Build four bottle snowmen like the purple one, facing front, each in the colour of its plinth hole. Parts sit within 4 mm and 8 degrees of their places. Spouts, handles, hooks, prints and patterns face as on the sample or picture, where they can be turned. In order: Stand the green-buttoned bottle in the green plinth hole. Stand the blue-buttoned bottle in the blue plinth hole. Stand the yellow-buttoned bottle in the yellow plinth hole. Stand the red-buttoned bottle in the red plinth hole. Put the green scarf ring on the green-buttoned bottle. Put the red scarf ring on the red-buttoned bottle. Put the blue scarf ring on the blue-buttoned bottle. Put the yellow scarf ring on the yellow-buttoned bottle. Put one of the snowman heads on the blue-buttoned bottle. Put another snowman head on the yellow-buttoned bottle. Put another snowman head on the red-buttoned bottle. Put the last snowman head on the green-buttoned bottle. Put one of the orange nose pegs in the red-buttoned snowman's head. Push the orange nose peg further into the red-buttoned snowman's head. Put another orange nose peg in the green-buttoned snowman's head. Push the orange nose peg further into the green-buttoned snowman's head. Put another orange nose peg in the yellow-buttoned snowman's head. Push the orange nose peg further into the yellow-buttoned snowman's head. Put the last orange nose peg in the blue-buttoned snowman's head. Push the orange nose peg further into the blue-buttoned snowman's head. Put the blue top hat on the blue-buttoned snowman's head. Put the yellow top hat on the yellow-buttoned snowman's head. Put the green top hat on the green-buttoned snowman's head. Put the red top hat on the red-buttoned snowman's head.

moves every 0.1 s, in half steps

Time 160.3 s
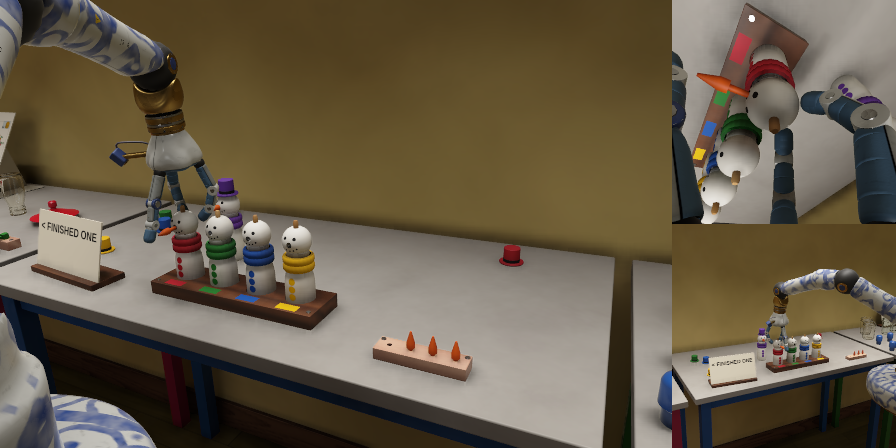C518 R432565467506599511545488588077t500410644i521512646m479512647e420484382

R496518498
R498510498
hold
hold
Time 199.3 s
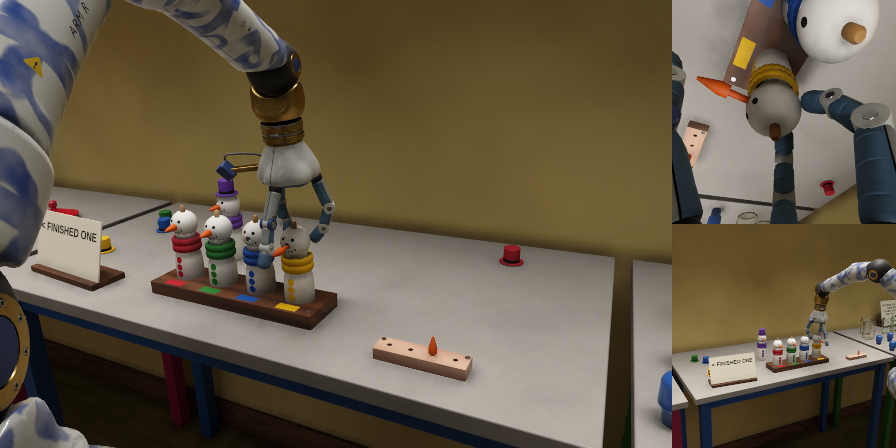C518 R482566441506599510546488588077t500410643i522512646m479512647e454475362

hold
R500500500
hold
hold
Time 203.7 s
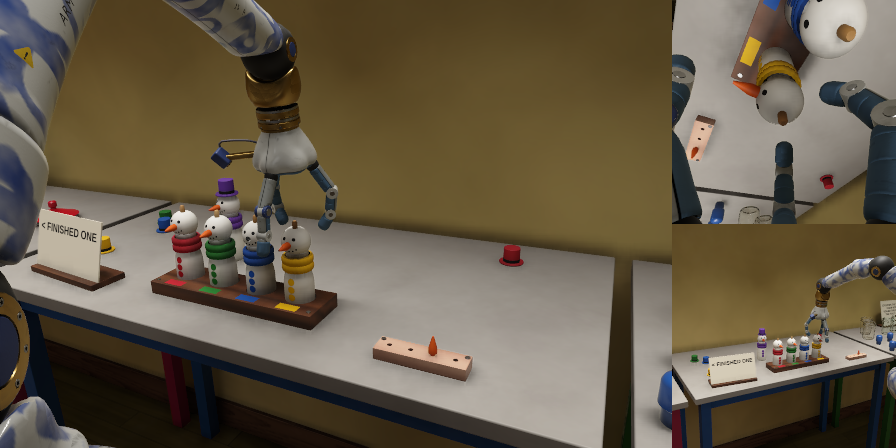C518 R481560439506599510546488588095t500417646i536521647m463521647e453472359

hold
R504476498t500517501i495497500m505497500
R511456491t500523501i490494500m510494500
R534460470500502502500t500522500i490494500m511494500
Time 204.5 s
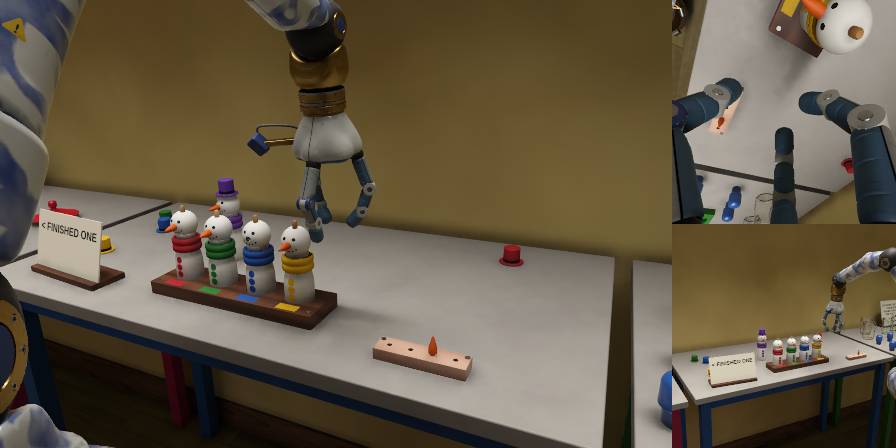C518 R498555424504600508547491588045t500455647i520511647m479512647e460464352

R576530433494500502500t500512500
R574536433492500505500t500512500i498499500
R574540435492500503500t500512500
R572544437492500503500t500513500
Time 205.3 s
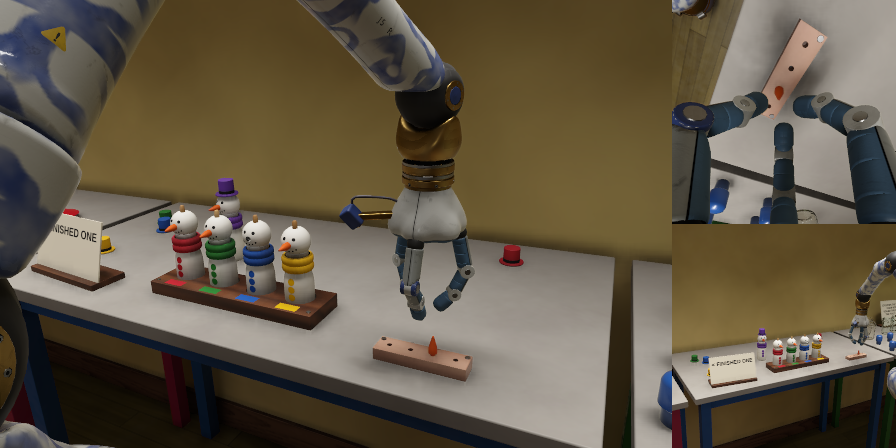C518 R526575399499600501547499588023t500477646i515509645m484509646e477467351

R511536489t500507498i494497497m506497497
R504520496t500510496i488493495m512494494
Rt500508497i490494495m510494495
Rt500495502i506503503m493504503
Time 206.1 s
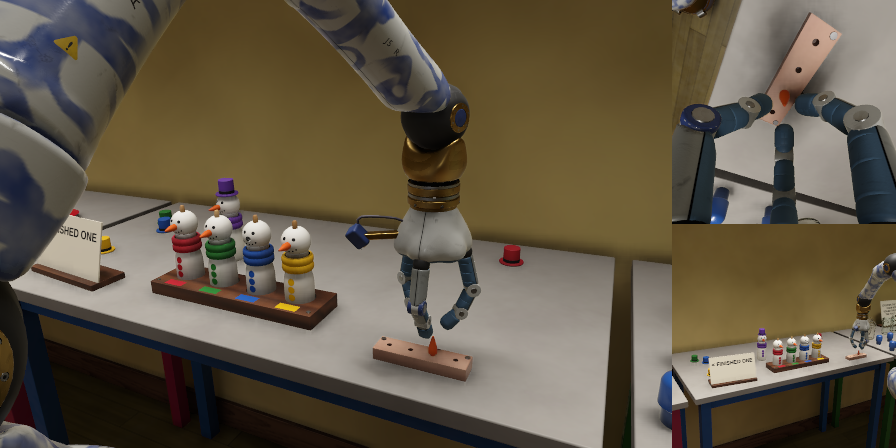C518 R526580398500600500547500588023t500480647i517510646m483510646e479469353

R500518500
R500516500
R500516500
R500518500
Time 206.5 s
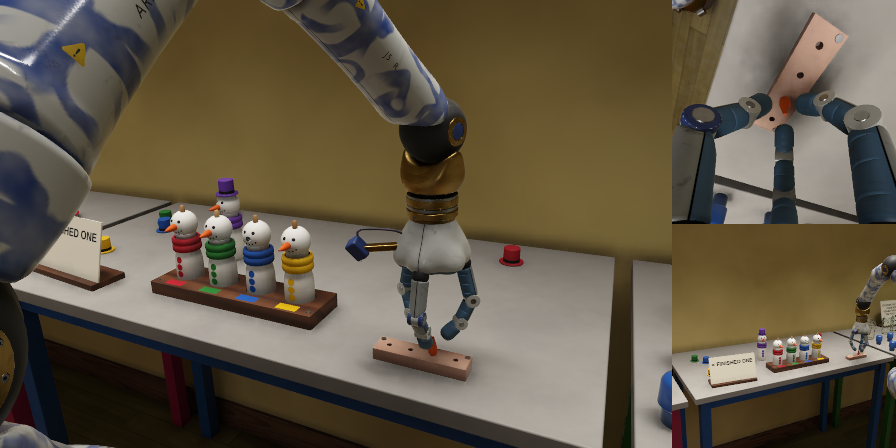C518 R526584398500600500547500588024t500480647i517510647m483510646e479471354

R500518500
R500516500
R500516500
R500516500
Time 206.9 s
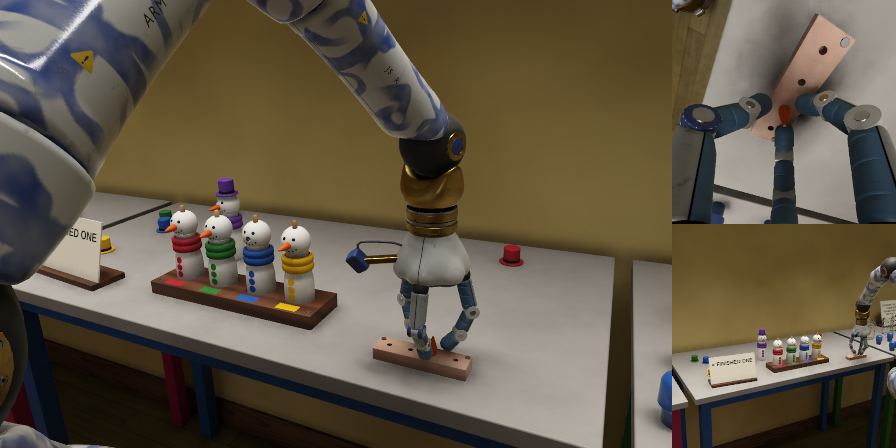C518 R527588398500600500547500588024t500480647i517510647m483510646e480473356

R500510500
hold
hold
R500500498502500500500t500504500i497499500m502499500
Rt500506499i496498500m503498500
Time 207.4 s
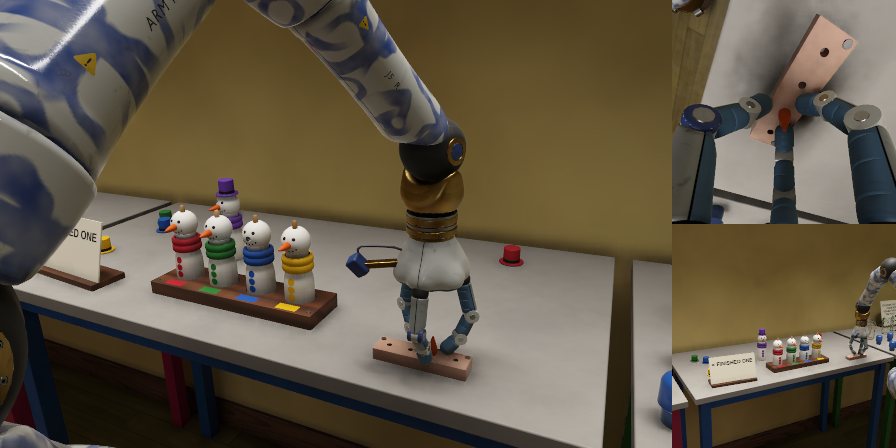C518 R526589398500600500547500588023t500481647i517510647m483510646e480474356

Rt500506500i495498500m504498500
Rt500505500i495497500m504498500
Rt500505500i495497500m504498500
Rt500505500i495497500m504497500
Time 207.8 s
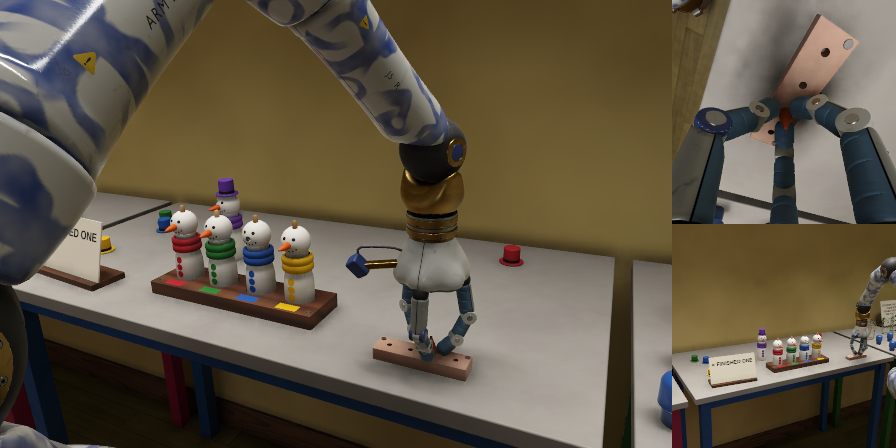C518 R526589398500600500547499588010t500488647i511507647m488508646e480474356

Rt500505500i495497500m504497500
R500498500t500503498i496497497m504498498
R500492500t500507495i490494493m510494494
R500482500t500512493i484491489m516491490
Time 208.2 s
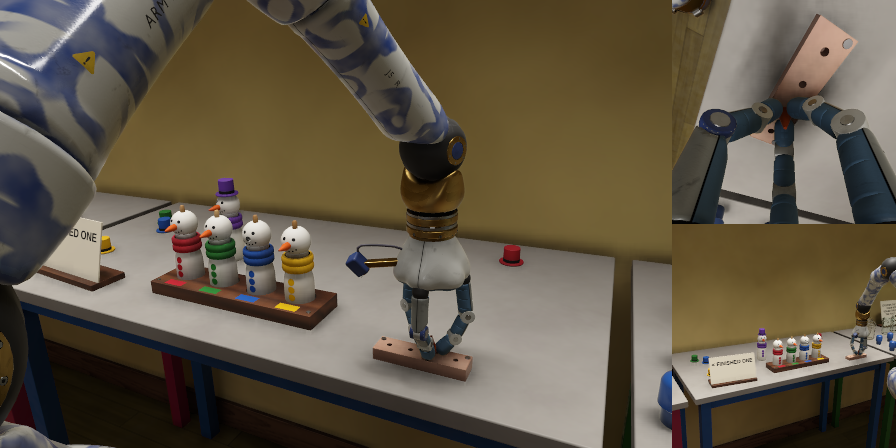C518 R526588398500600500547500588007t500490646i510505647m489506647e480473355

R500474498t500512493m516491490
R500474498
R500476500
R500482502i484492490m515491490
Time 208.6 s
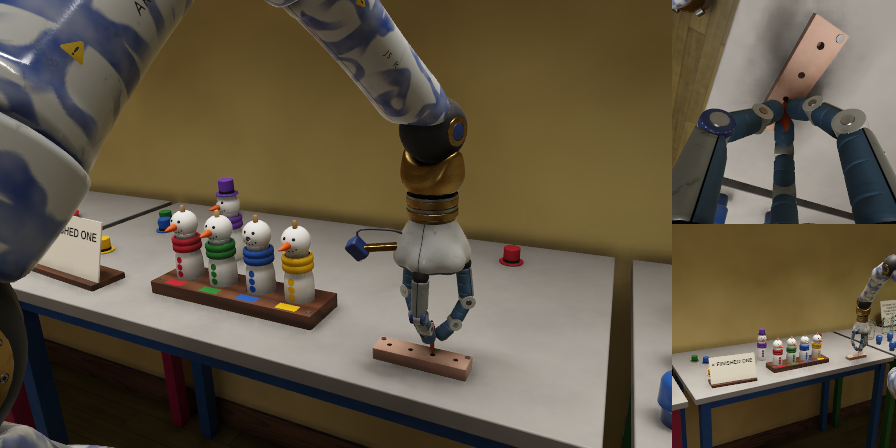C518 R526583398500600500547499588006t500491646i510505646m490506646e479470353

R500490500
R500496500
hold
hold
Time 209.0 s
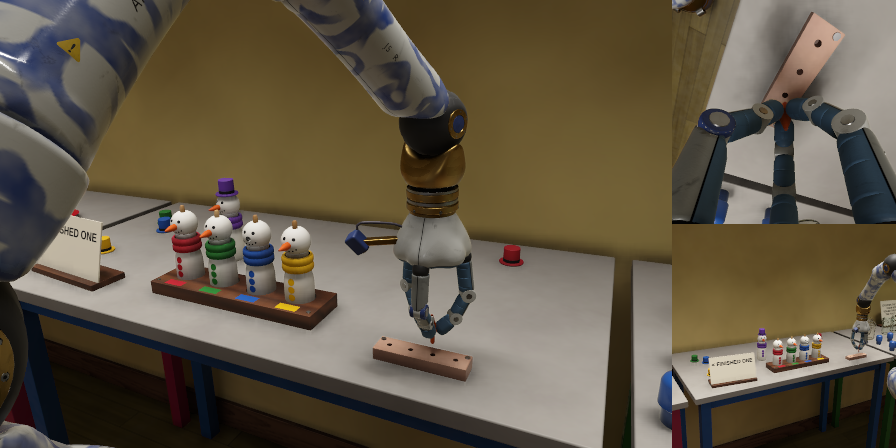C518 R526581398500600500547499588005t500491646i510505646m490506646e479470353

R487478489502500500500
R469460484506500498500
R440466500516500493500
R415484524525500488500
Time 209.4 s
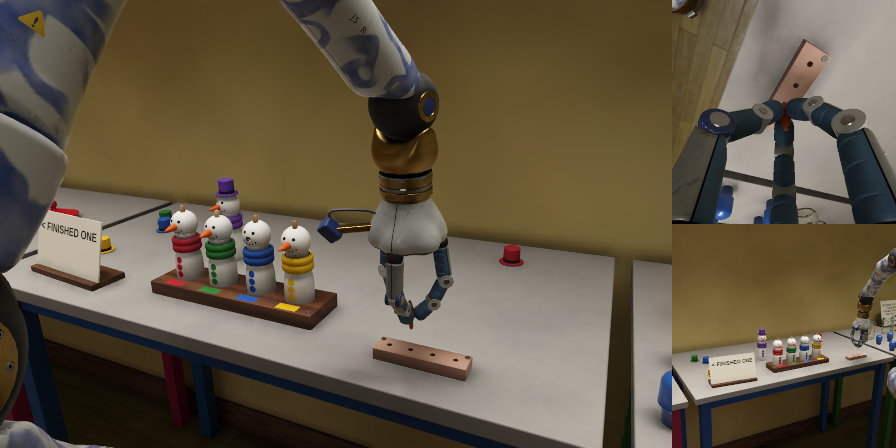C518 R517575398504599509547490588005t500491646i510505646m490506646e473462347

R405502543531500486500
R407516552533500484500
R412522556535502482500
R411522554539504479500
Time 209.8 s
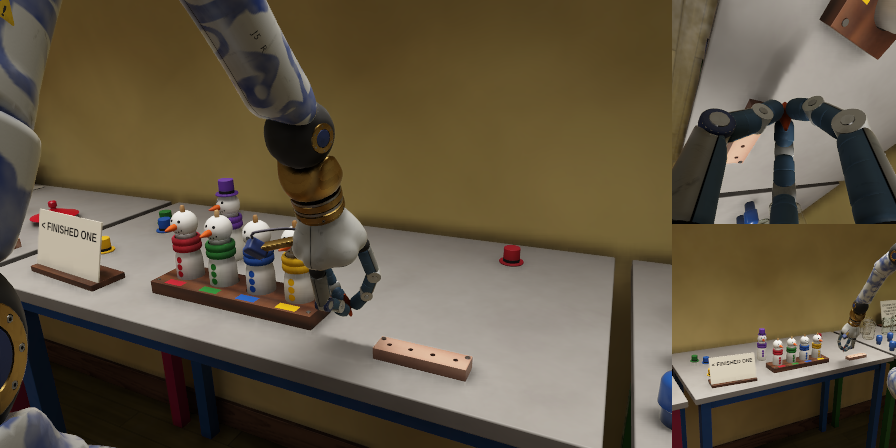C518 R497579410518593533545462581005t500491646i510505646m490506646e462458344

R413516548541504477500
R414510540542506475500
R418502530544504475500
R423494521544502473500
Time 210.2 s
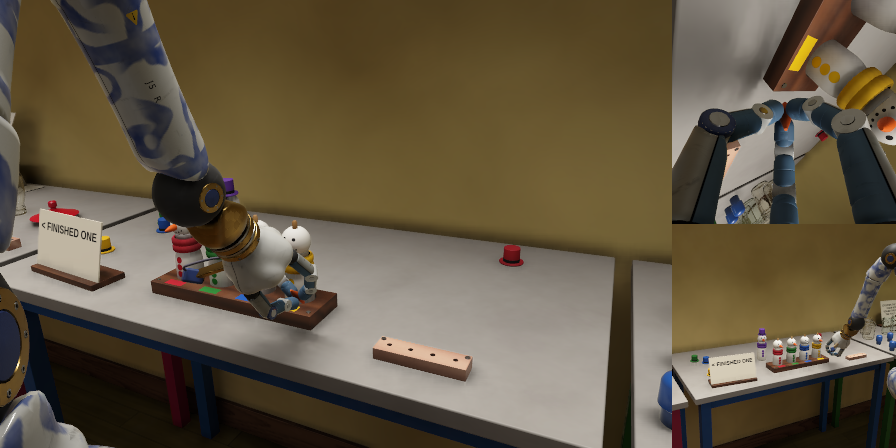C518 R480580419535573559537431563005t500491646i510505646m490506646e449460347

R431482513546502473500
R434472504546500471500e433534521
R438466500546496471500
R440462500548494473500
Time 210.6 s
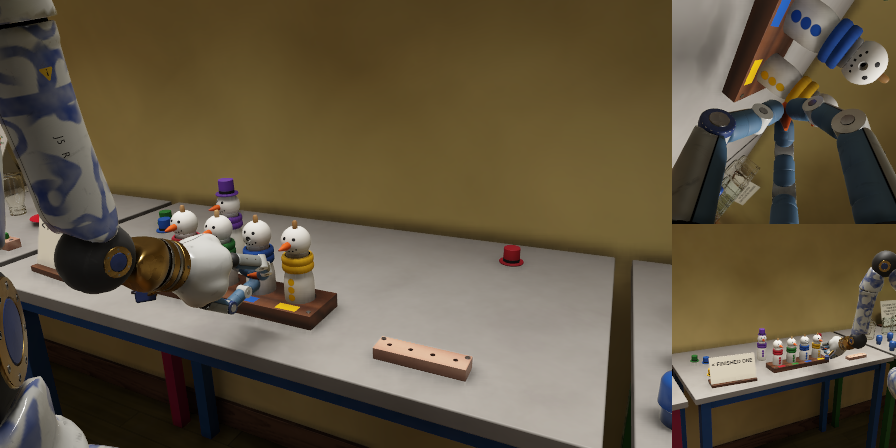C518 R466572420546541579520409536005t500491646i510505646m490506646e434467351

R438462502548492475500
R440464508546490475500
R458480531541490479500
R477498552533492486500
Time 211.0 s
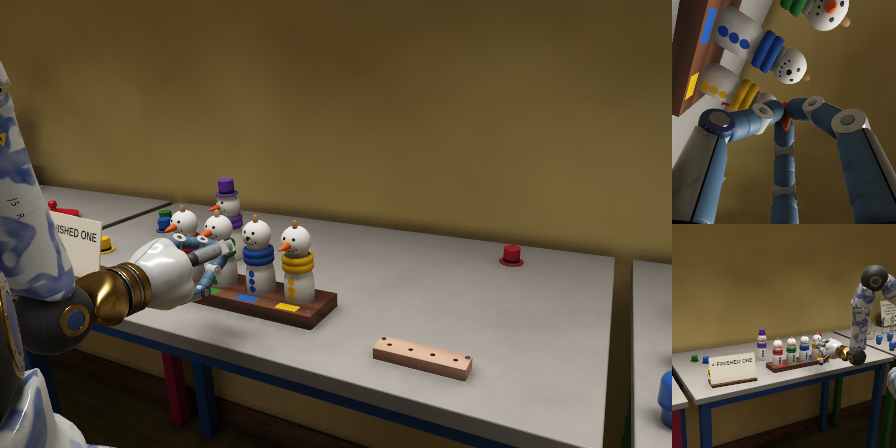C518 R455566424545506589503400506005t500491646i510505646m490506646e420479356

R498512554519496491500
R511516541
R511510521
hold
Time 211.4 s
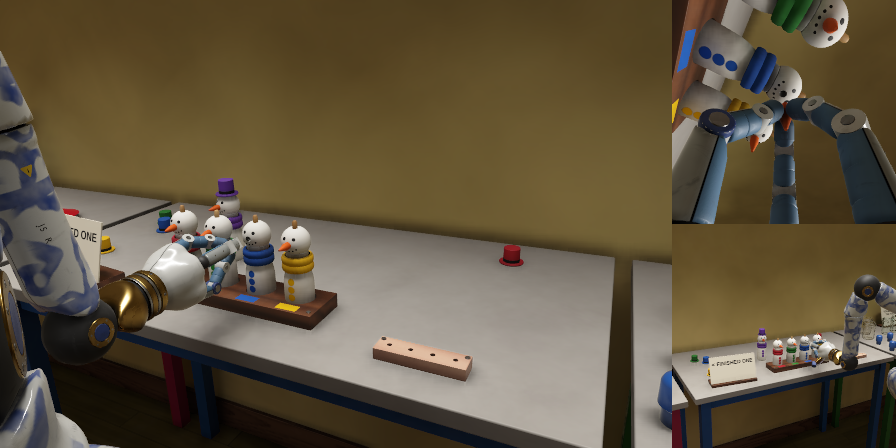C518 R456568432544500590500400500005t500491646i510505646m490506646e419488361

hold
R505500508
R509502515502500500500t500510494i484493490m516492489
R511502517
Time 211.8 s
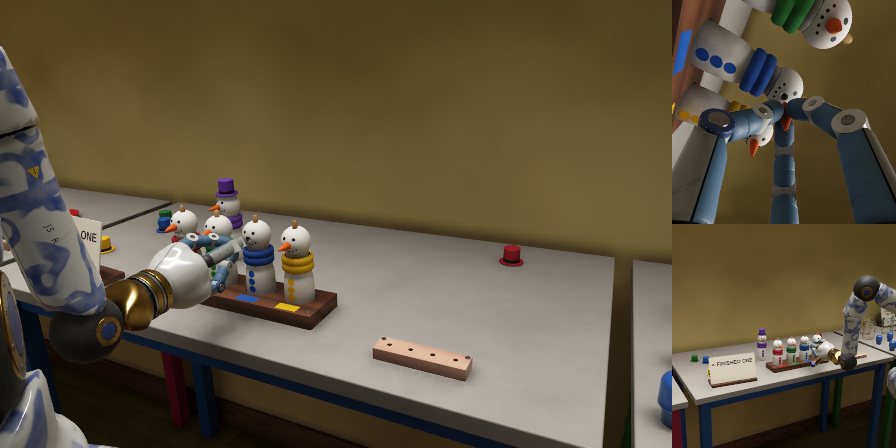C518 R458568434544499590500400499005t500491646i509505646m490506646e420489362

R509502515
R507500512
R505500510498500500500
R505498508496500502500
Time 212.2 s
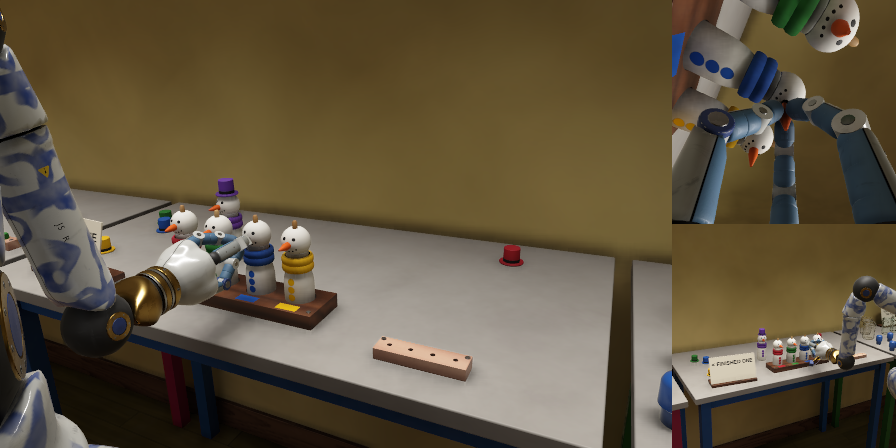C518 R459568436544500590500400500005t500491645i509505646m490506645e421489363

R505498508496500502500
R505500510496500502500
R505500510496500502500
hold
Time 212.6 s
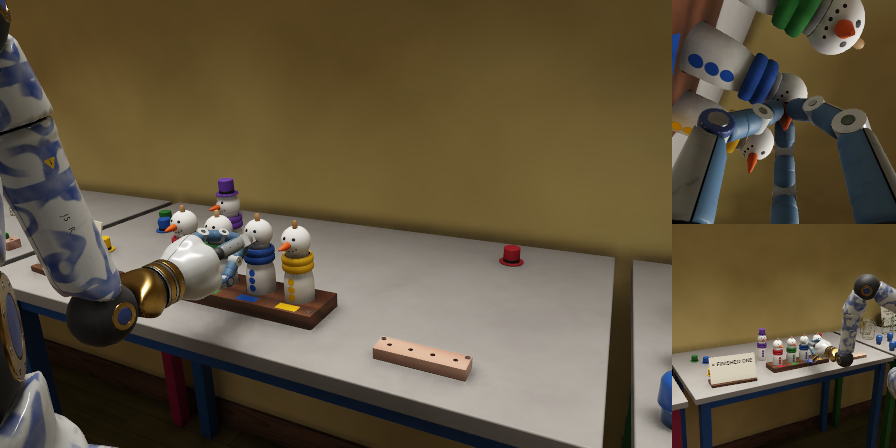C518 R460568438544503590502400503006t500491645i509505646m490506645e422488363

hold
hold
Rt500495499i503502500m497502500
Rt500495500
Rt500488504i504502500m496502500
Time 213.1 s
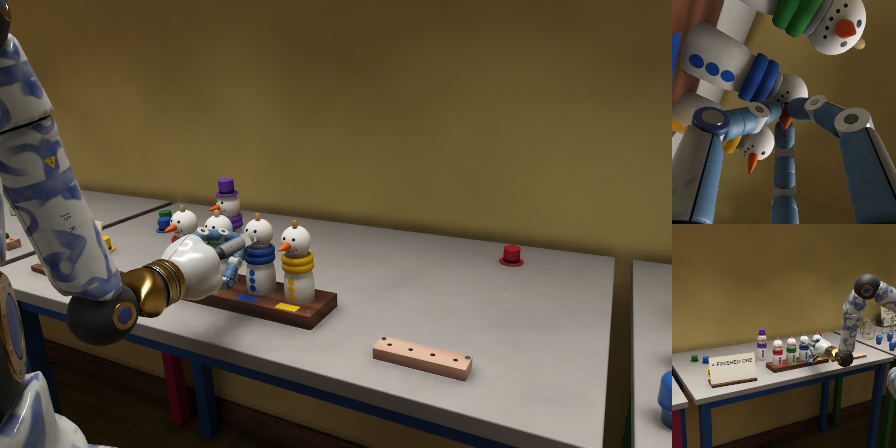C518 R460568438544503590502400503011t500488645i511507646m488508645e422488363

Rt500488504i504502500m496502500
Rt500488503m496502499
Rt500488503i504502500m495503501
Rt500488502i505503500m494503501
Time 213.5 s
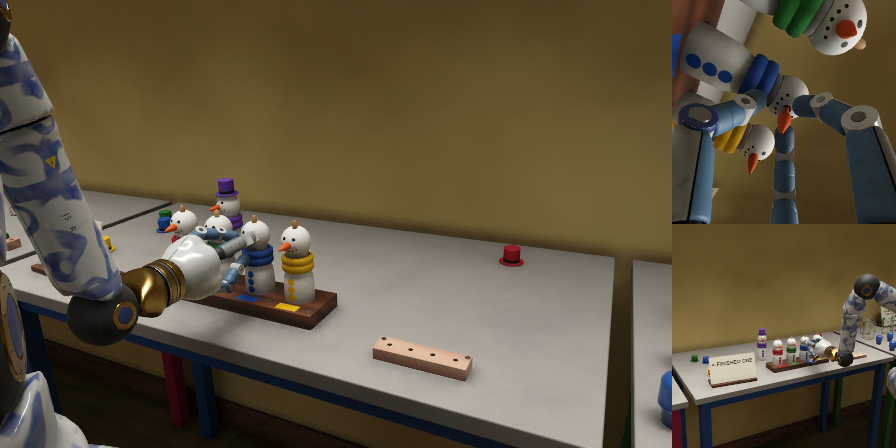C518 R460568438544503590502400503027t500472650i515509646m483510645e423488363

Rt500488502i505503501m495502502
Rt500487501i505503501
Rt500487501
Rt500487500
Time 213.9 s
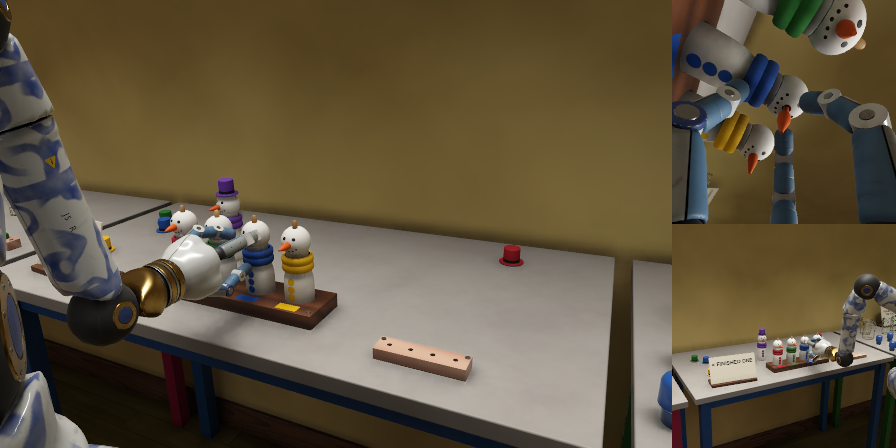C518 R460568438544503590502400503046t500456652i521512647m479512647e423488363

Rt500487500
R498496498t500478497
R491476489498500502500t500479497
R483458479494500506500t500483497
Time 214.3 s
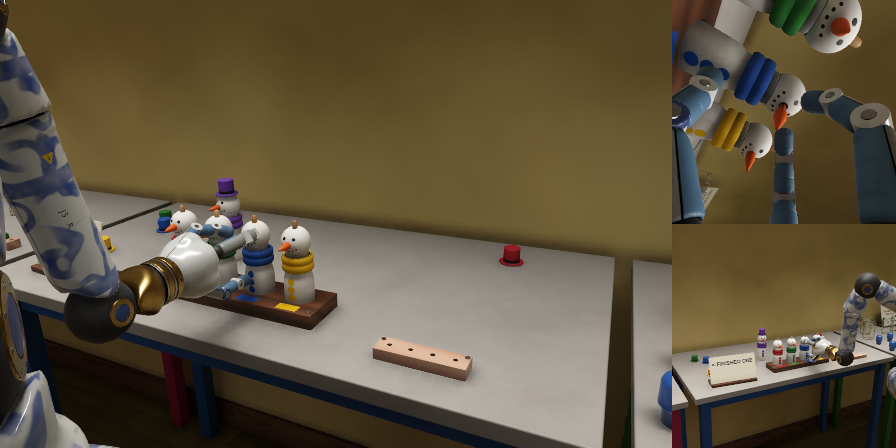C518 R459566437544504590502400504062t500433650i522512647m479512647e423485361

R467458490487494521500t500489498
R453470511478490534500t500491498
R446486530473486540500t500492498
R441500540471484540500t500492497
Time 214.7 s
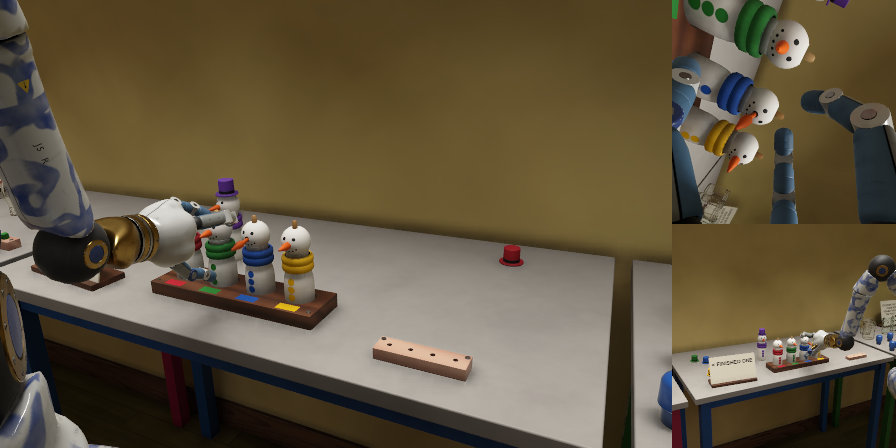C518 R449560439535526590523404518071t500419647i522512647m479512647e429469351

R441504546467482538500t500492497
R441502548464480534500t500493498
R443494546462478533500t500495498
R451488543460476529500
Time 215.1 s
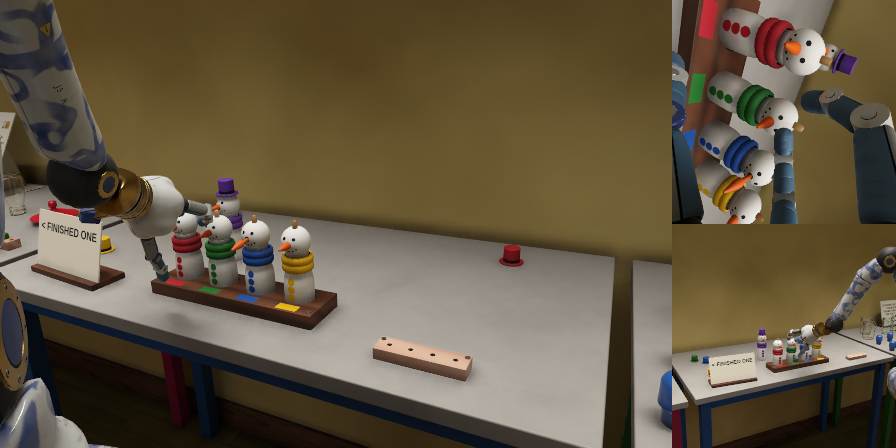C518 R435561449512554583542421545077t500410644i522512647m479512647e437463348

R468478534455476523500t500500499
R486470527451478517500
R513464515449484509500
R540462503448488502500
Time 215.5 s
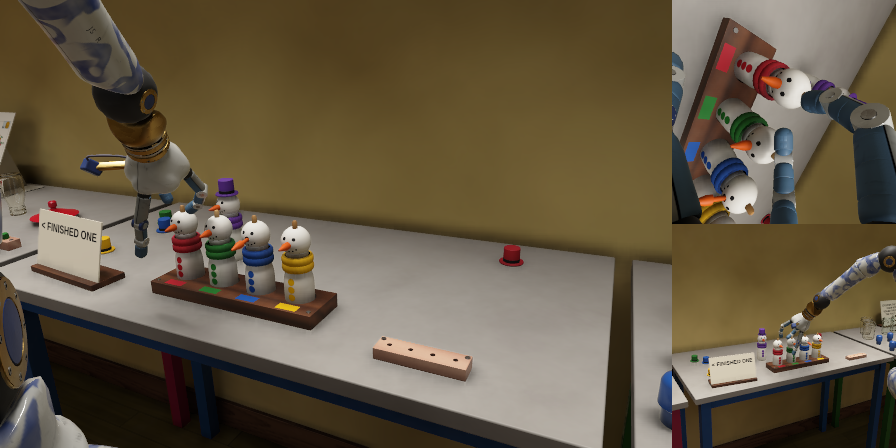C518 R432556454492580559542449575077t500410643i522512647m479512647e436463348

R568462491450496495500
R587470486453502489500
R599484483457508487500
R601500483461512487500
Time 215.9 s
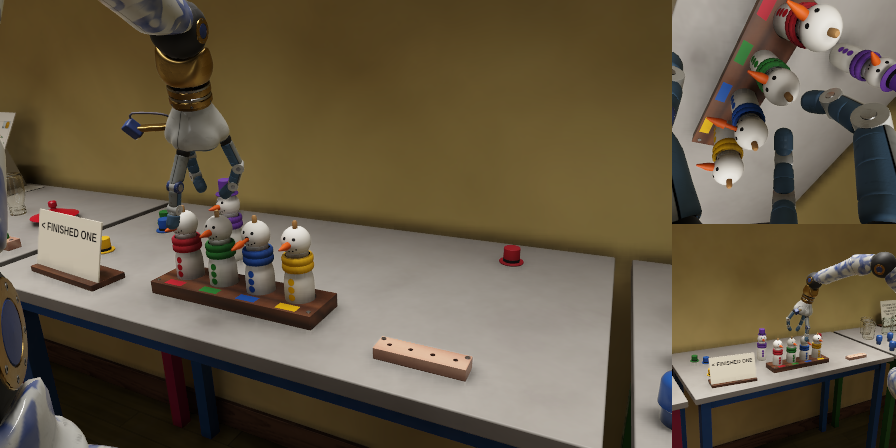C518 R449549450497596528540475588077t500410643i522512647m479512647e438469355

R590526492469512486500
R570548503477510490500
R543552509488506495500
R520544507496502498500
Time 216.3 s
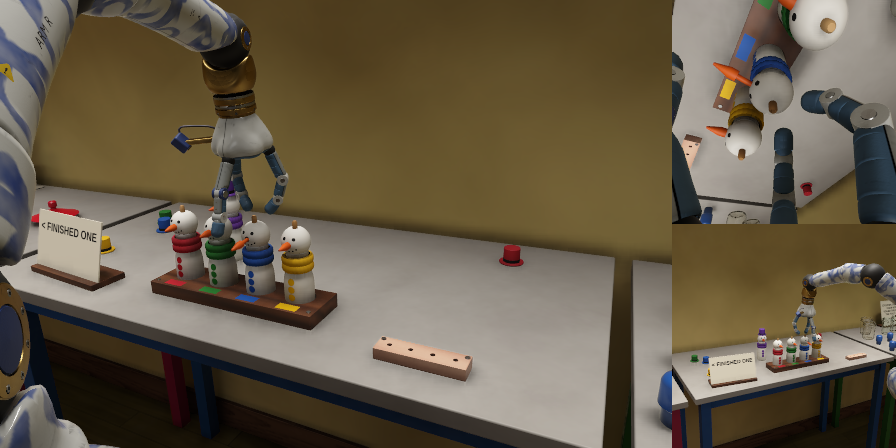C518 R465558450505599511545488589077t500410643i522512647m479512647e444480365

R506524504
hold
R500500500
hold
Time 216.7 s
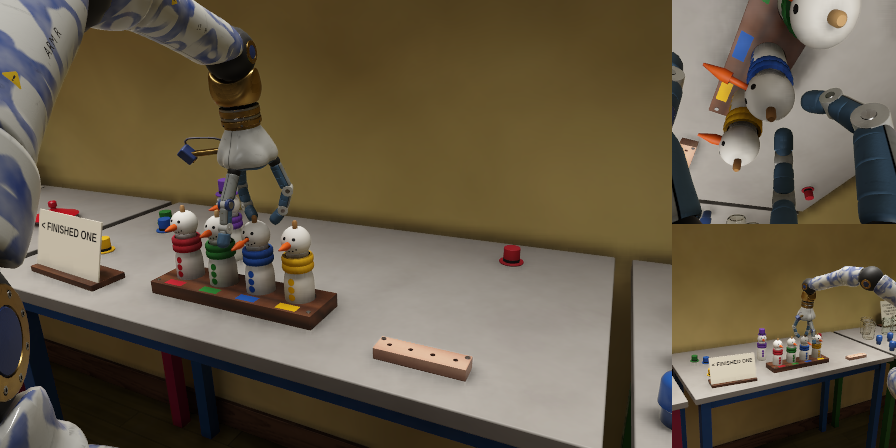C518 R465561450505599511545488589077t500410643i522512647m479512647e444482366

R500502500
R498514498500502500500
R496526496500504500500
R496526496500504500500
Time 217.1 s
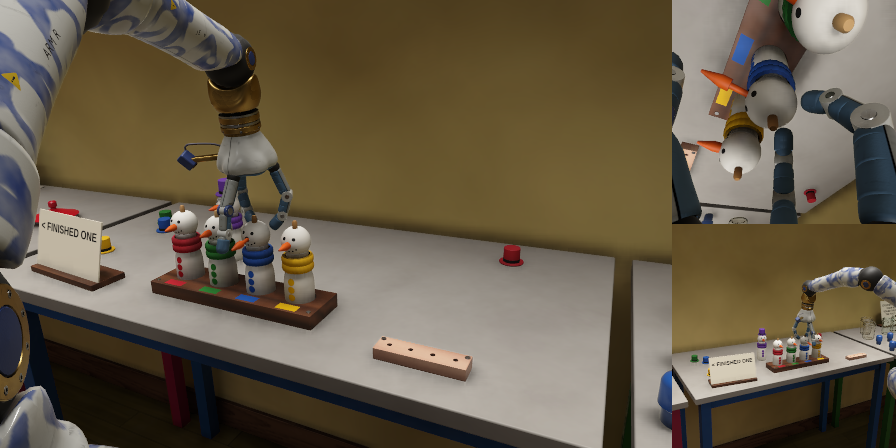C518 R465564450505599510546488588077t500410643i522512647m479512647e443482366

R498518496
R500510498500502500500
R500504498
hold
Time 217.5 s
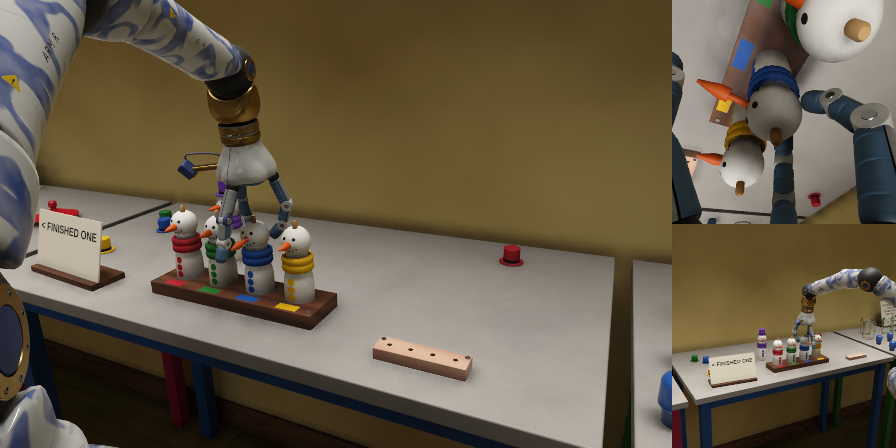C518 R465567449506599510547488587077t500410643i522512647m479512647e443483366

hold
Rt500507503
Rt500511503
Rt500511503
Rt500510501
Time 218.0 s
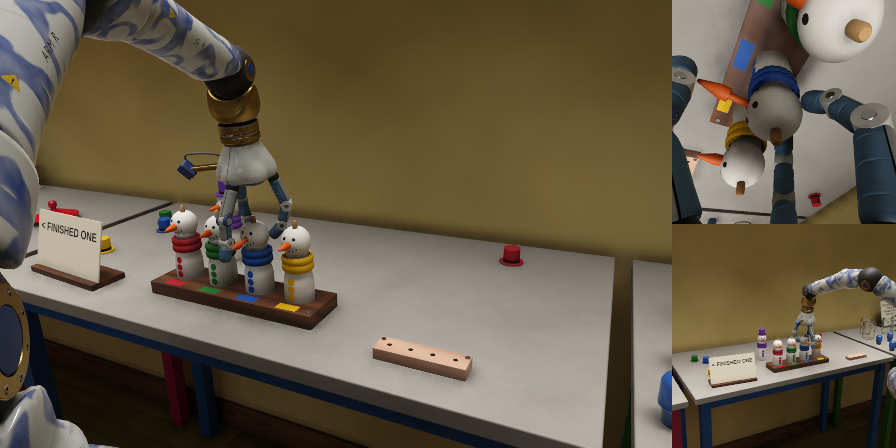C518 R465566449506599510547488587070t500420646i522512647m478512647e443483366

Rt500511501
Rt500511500
Rt500511499m501500499
Rt500511498i499499500
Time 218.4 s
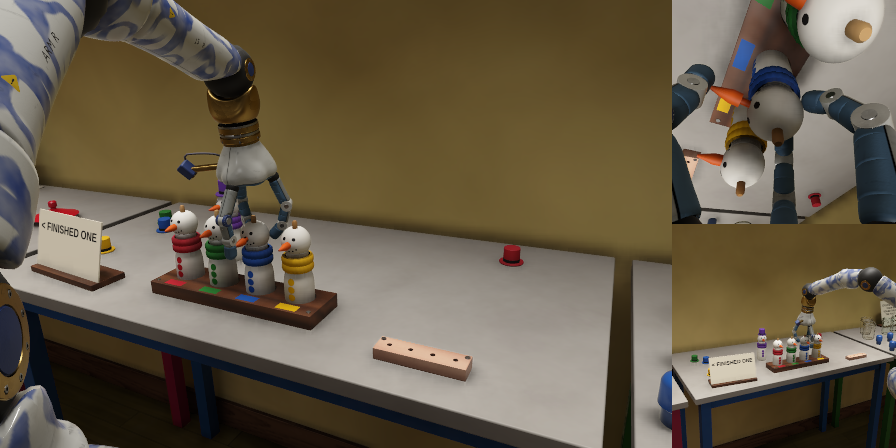C518 R465567449506599510547488587062t500433646i522513647m478513647e443483366

Rt500510498
Rt500505500m501499500
Rt500498502i498498499m501498500
Rt500500502
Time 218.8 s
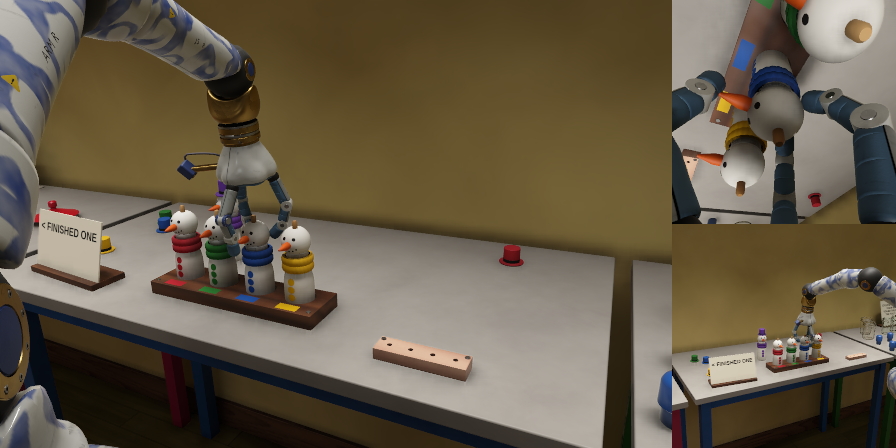C518 R465567449506599510547488587058t500439646i521512647m479513647e443483366

Rt500491500i508505500m491504500
Rt500494501i508505500m492505500
Rt500494500i509505500m492506499
Rt500497501i510506500m491506500
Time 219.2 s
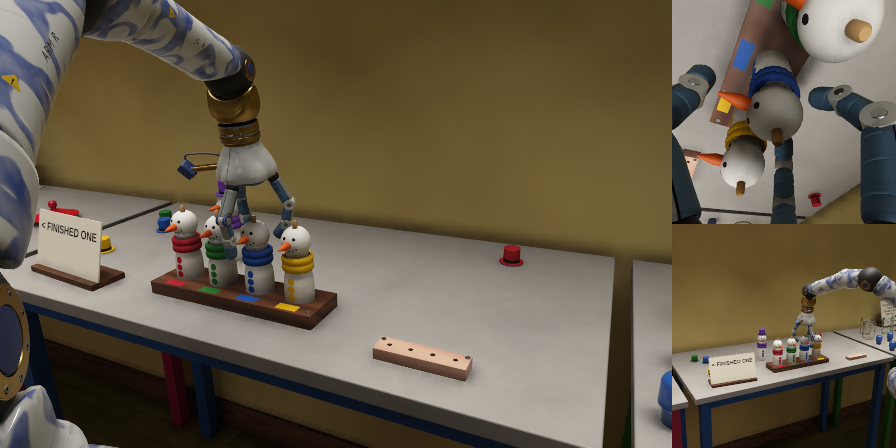C518 R465566449506599510547488587073t500432647i528516647m471517646e443483366

Rt500497501
Ri505503500
Rt500497501m498501500
Rt500496500
Rt500495500
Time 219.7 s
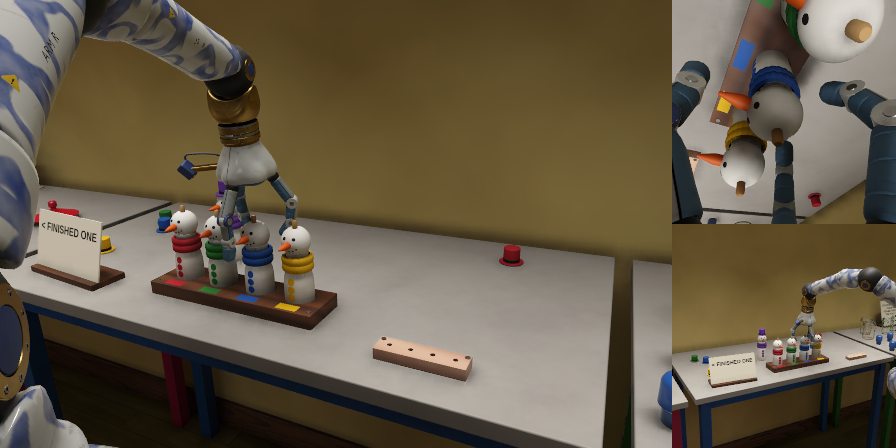C518 R465567449506599510547488587088t500427648i536521647m465521647e443483366

Rt500494499
Rt500494499
Rt500494498
Rt500494498
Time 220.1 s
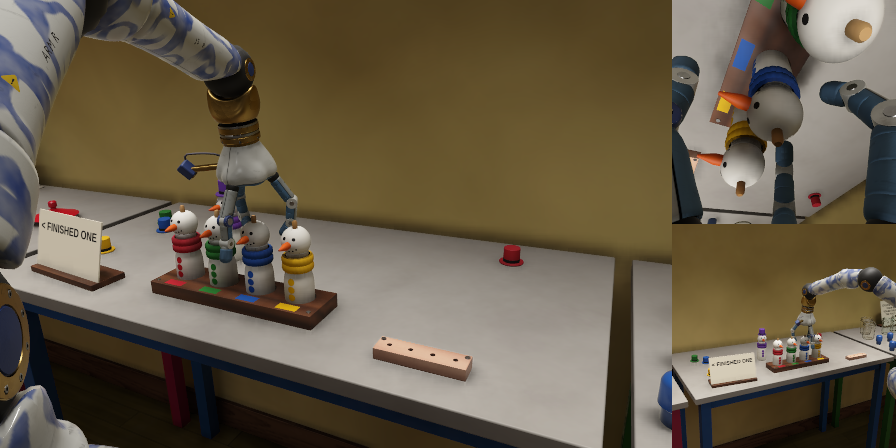C518 R465567449506599510547488587093t500419647i536521647m465521647e443483366

Rt500496499
R498496496
R495490492
R495474492
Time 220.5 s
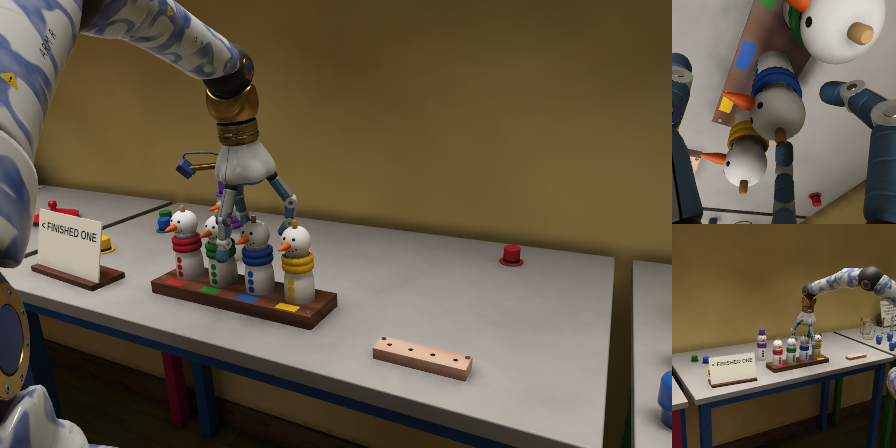C518 R464566448506599510547488587096t500415646i536521647m465521647e442482365

R498462496
R500474498
hold
hold
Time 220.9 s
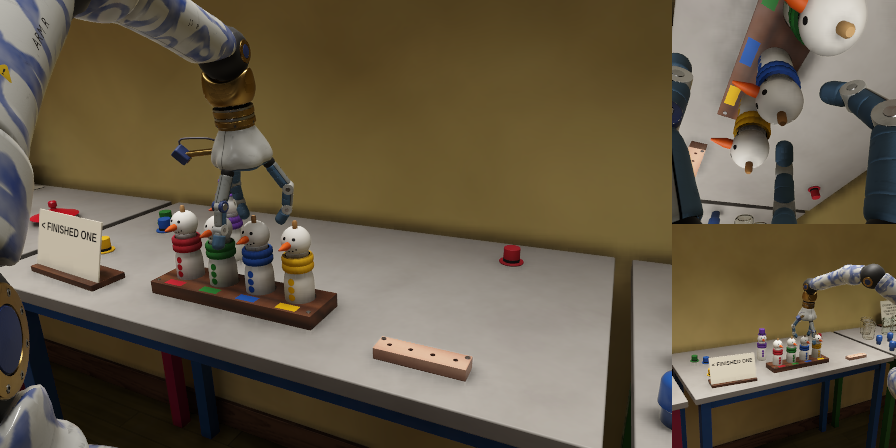C518 R464561448506599510547488587096t500415646i536521647m465521646e442480364

hold
R502476500500498500500t500511501i497498500m502498500
R502454500498492500500t500517501i493496500m507496500
R504452500492470501500t500519500i491495500m509495500
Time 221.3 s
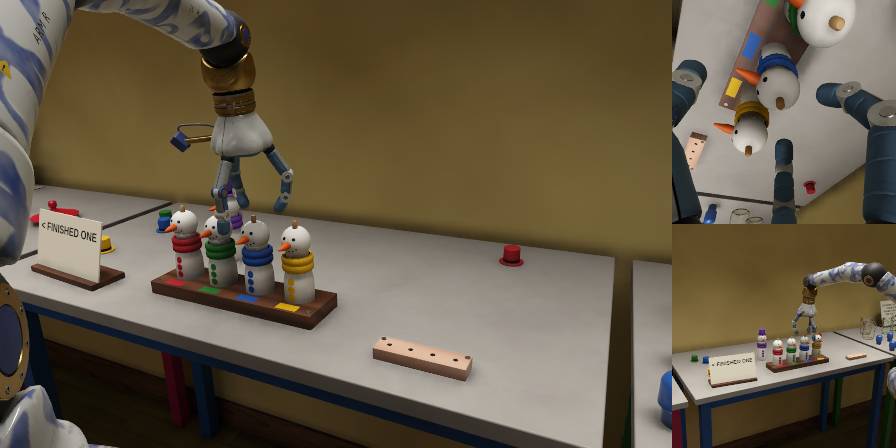C518 R464554448505599509542489590080t500429647i532518647m468518647e443478363

R504462504488448501500t500517500i495497500m504497500
R504468504486444503500t500517500i496498500m503498500
R504472502488450503500t500517500m502499500
R504478502492462503500t500513500i499499500
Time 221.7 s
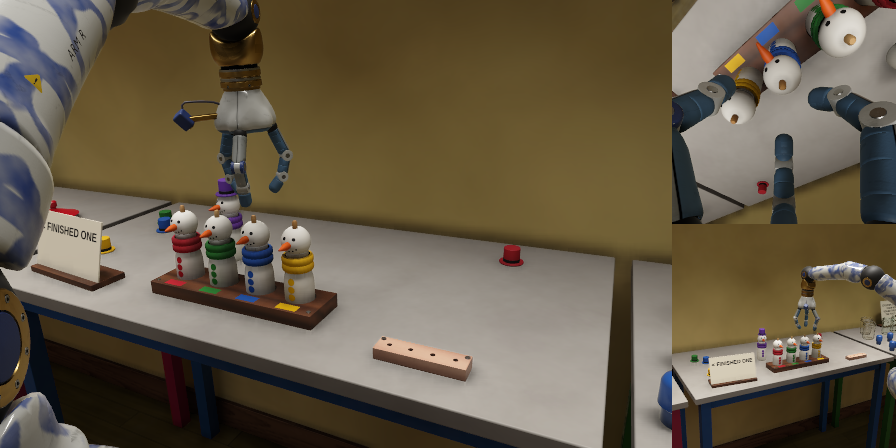C518 R465547448501600502504498600059t500451647i527516647m473516646e450482366

R504486500494478502500t500511500
R504492500496490502500t500512500
Rt500512500
Rt500502499i497499499m502498499
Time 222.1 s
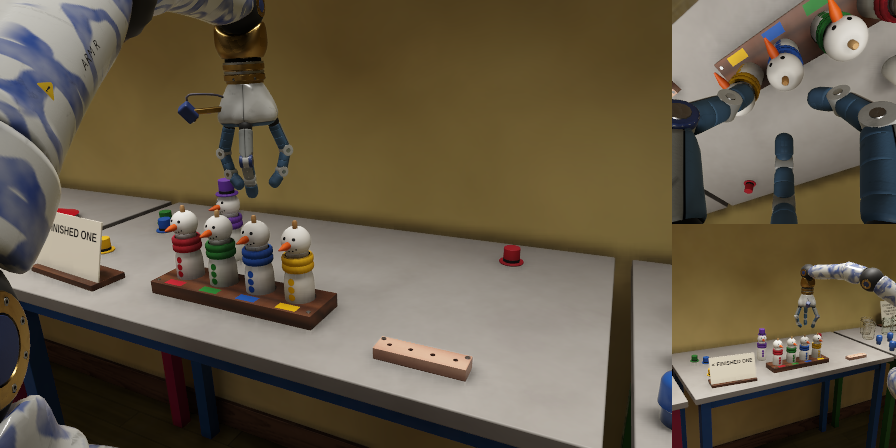C518 R466546448500600500497500600049t500465647i527515647m473515646e452484368

Rt500505498i491495497m509495497
Rt500502500i499500500m500500501
Rt500507499i495497499m504498499 B502502500
Rt500500501i505503502m495503502 B506506500
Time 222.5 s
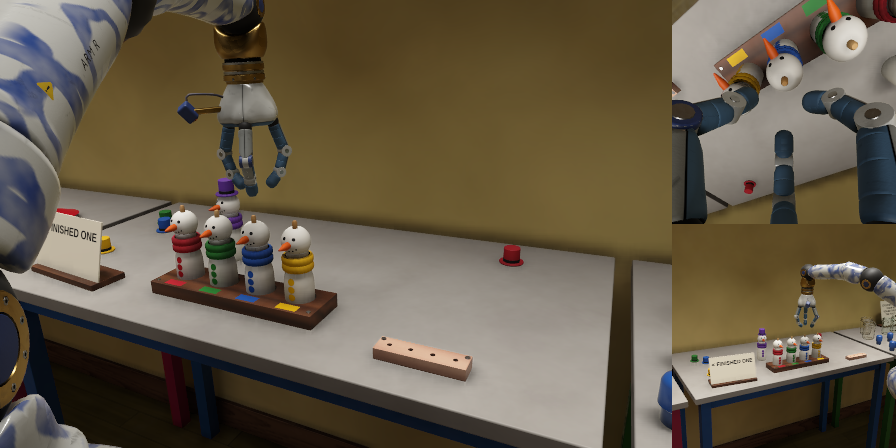C518 R465546448500600500497500600039t500469646i522513645m478513646e452484368

Rt500502501i504502501m496502501 B511510500
Rm496502501 B516514500
Rt500501500i502501500 B520518499
B524521499
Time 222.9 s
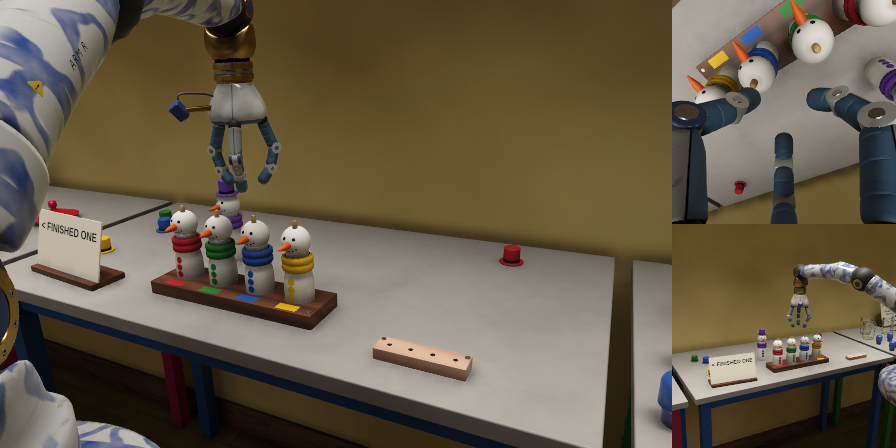C518 R459546457500600500497500600045t500469647i526515647m474515647e447484375

B527525499
B530528499
R498500500 B534531499
B537533499
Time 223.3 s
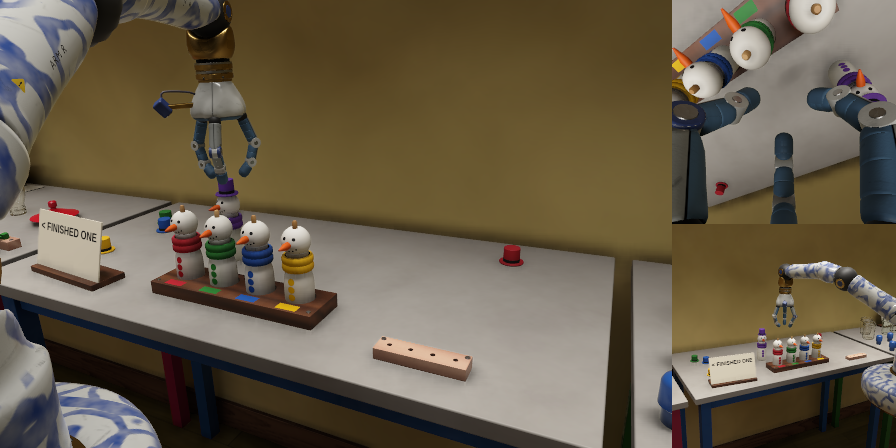C518 R448546472500600500498500600045t500469647i526515647m473515647e436484389

B539535499
B540536499
B542538499
B543539499
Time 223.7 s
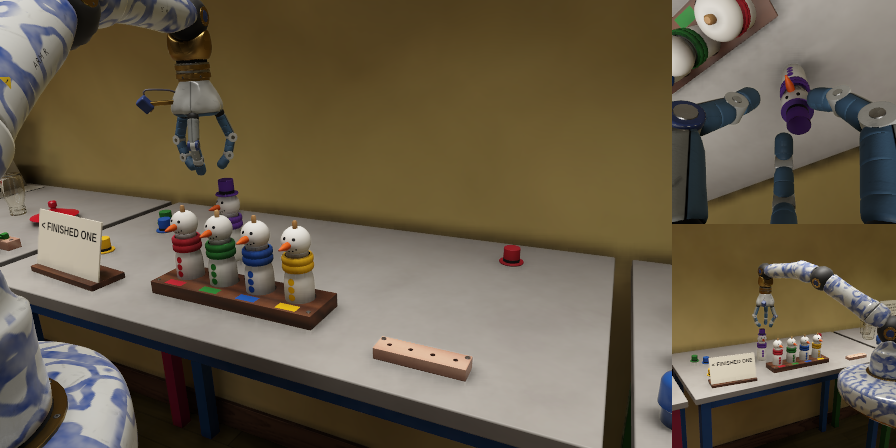C518 R434546491500600500498500600045t500469647i526515647m473515647e422484408

B543540499
B543539499
B543538499
B542538499
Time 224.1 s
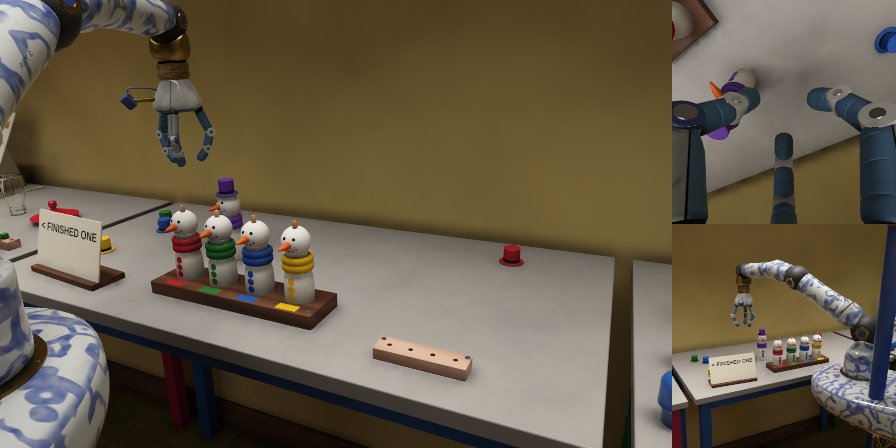C518 R419546512500600500498500600045t500469647i526515647m473515647e407484429

B540537499
B538535499
B536532499
B533530499
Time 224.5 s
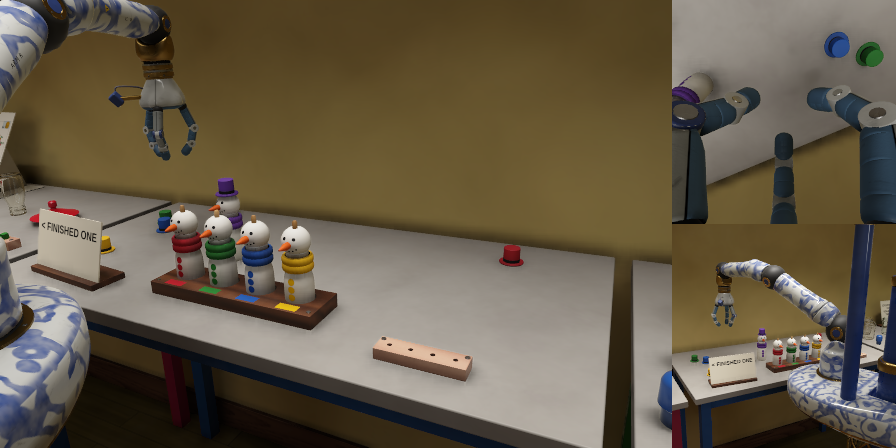C518 R406546529500600500499500600045t500469647i526515647m473515647e393484447

B530527499
B526524499
B523520500
B519517500
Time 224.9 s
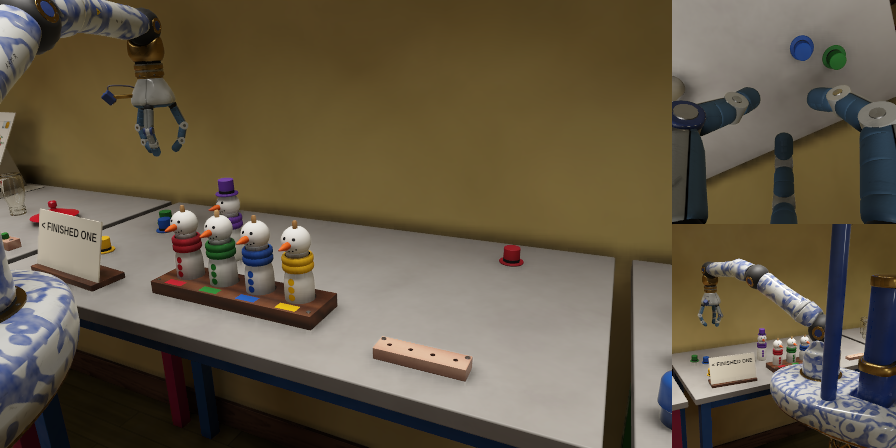C518 R398546541500600500499500600045t500469647i526515647m473515647e384484460

B514513500
B510509499
B506505500
hold
